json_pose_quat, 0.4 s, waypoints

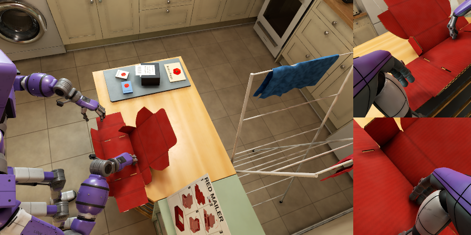R 493 -67 818, 2 0 -100, 92 40 2, 63, tips 15 8 125, 21 85 126, 4 86 126, -12 86 122. L 400 212 850, 3 -33 -94, -94 31 -14, 62, tips 15 -8 125, 21 -86 125, 4 -85 125, -13 -86 122. Base. Camera 486 -489 1986, 26 45 -86, 94 -33 11
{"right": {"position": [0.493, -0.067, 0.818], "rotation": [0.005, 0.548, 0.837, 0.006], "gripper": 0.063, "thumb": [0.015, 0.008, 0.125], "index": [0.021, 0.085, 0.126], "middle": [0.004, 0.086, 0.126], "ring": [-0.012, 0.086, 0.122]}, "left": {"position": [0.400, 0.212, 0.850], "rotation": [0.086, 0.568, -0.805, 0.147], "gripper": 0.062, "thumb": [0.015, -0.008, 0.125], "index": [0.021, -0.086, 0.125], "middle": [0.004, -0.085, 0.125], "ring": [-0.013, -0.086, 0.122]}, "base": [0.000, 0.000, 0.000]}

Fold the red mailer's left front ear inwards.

{"right": {"position": [0.492, -0.068, 0.808], "rotation": [0.010, 0.549, 0.836, 0.011], "gripper": 0.048, "thumb": [0.016, 0.013, 0.125]}, "left": {"position": [0.371, 0.212, 0.833], "rotation": [0.054, 0.570, -0.801, 0.172], "gripper": 0.074, "thumb": [0.015, 0.000, 0.125], "index": [0.021, -0.094, 0.125], "middle": [0.004, -0.094, 0.125], "ring": [-0.013, -0.094, 0.122]}}
